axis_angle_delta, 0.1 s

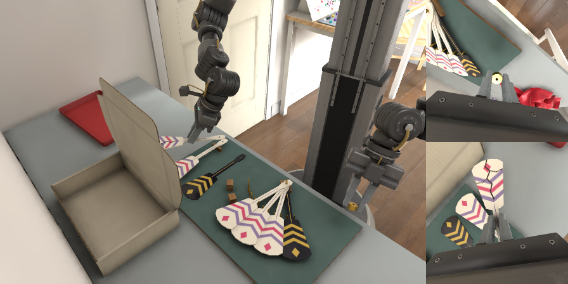R 471 -276 85, 35 -35 -87, -71 -70 0, 11. L 443 213 101, 46 -6 -88, -18 97 -16, 20. Base. Camera 1000 286 705, -57 -51 -64, -63 77 -5

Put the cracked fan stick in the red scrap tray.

right position: -0.5 -5.7 0.1; rotation: -0.24 -0.15 -0.96 2.1; gripper: 0.0
left position: 0.0 0.0 0.0; gripper: 0.0
base: 0.0 0.0 0.0
